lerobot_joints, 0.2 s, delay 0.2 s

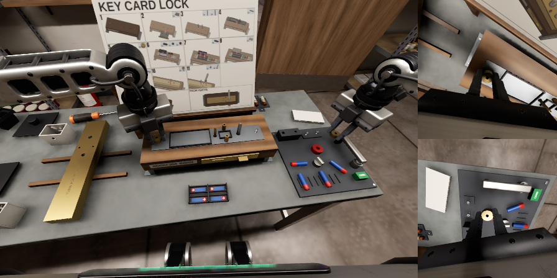R joints 74 72 -84 95 -96 81 -92, 428 -405 75, 1 0 -100, -91 -42 -1, 23. L joints 84 41 -92 112 -96 87 94, 396 137 105, 0 0 -100, 38 -93 0, 22. Torso joints 391. Base. Head -1 53. Camera 114 -2 468, 60 -1 -80, -2 -100 0
{"right_j1.pos": 74.1, "right_j2.pos": 72.0, "right_j3.pos": -83.9, "right_j4.pos": 95.1, "right_j5.pos": -95.8, "right_j6.pos": 81.0, "right_j7.pos": -91.5, "right_grip.pos": 21, "left_j1.pos": 84.2, "left_j2.pos": 41.1, "left_j3.pos": -91.6, "left_j4.pos": 112.2, "left_j5.pos": -95.9, "left_j6.pos": 86.9, "left_j7.pos": 93.6, "left_grip.pos": 20, "t1.pos": 391.2, "forward.pos": 0.0, "left.pos": 0.0, "turn_left.pos": 0.0, "pan.pos": -1.3, "tilt.pos": 52.8}

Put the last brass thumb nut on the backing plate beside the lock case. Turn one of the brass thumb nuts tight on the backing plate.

{"right_j1.pos": 78.7, "right_j2.pos": 63.9, "right_j3.pos": -84.8, "right_j4.pos": 104.3, "right_j5.pos": -96.1, "right_j6.pos": 86.4, "right_j7.pos": -113.3, "right_grip.pos": 0, "left_j1.pos": 85.2, "left_j2.pos": 41.2, "left_j3.pos": -92.5, "left_j4.pos": 112.1, "left_j5.pos": -95.2, "left_j6.pos": 86.0, "left_j7.pos": 40.9, "left_grip.pos": 0, "t1.pos": 390.2, "forward.pos": -0.1, "left.pos": 0.0, "turn_left.pos": 0.0, "pan.pos": -1.3, "tilt.pos": 52.8}
